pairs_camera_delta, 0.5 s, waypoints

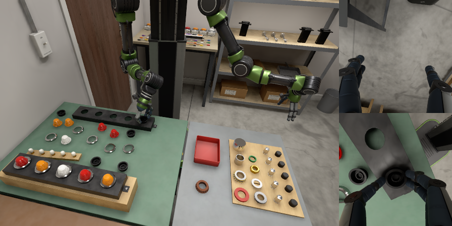R -147 31 1053, -12 72 69, 57 -52 64, 42, tips 0 -30 145, 12 29 147, -12 29 147. L 705 -15 1136, -3 76 65, -1 -65 76, 126, tips 0 75 145, 12 -74 147, -12 -74 147. Camera 761, 3 -76 -65

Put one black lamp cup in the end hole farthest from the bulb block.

R: position x=-3 y=+2 z=+5 rotation rx=-3.0 ry=+2.7 rz=-3.3 grip=-15 thumb thumb_x=+0 thumb_y=+3 thumb_z=-1 index index_x=+0 index_y=-2 index_z=-1 middle middle_x=+0 middle_y=-2 middle_z=+0 | L: position x=+0 y=+0 z=+0 rotation rx=+0.0 ry=+0.1 rz=+0.1
